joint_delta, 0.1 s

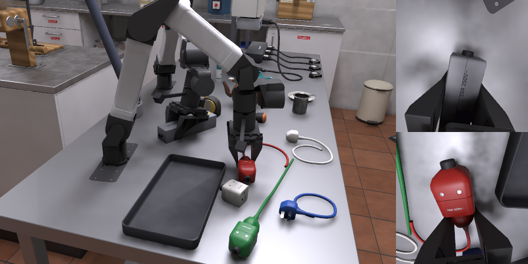R joints 7 16 111 49 86 -88, 405 -289 15, 7 7 -99, -99 -9 -8, 34. L joints 65 36 85 54 77 112, 182 -145 16, -17 -18 -97, -72 69 0, 44. Camera 370 -1062 488, -10 89 -45, 99 13 3

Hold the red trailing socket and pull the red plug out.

R500500500500500500490 L500500500506497473490
